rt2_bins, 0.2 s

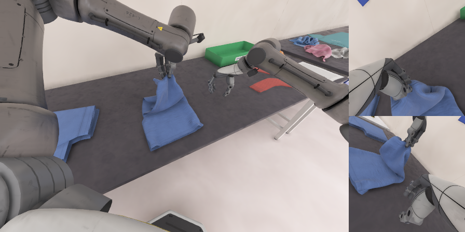R 690 7 113, -1 0 -100, 26 97 0, 44, tips 14 21 134, 25 80 135, 7 81 135, -11 81 131. L 632 240 191, 1 1 -100, -59 -80 -1, 0, tips 18 -46 133, 24 -60 136, 5 -58 135, -11 -53 132. Base. Head 20 46. Camera 132 28 486, 65 24 -72, 34 -94 0

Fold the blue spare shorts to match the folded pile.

0 128 128 128 128 128 128 148 128 128 128 128 128 128 128 128 128 128 128 128 142 147 125 127 130 129 255 128 128 128 128 128 128 128 128 128 128 128 128 128 128 128 128 128
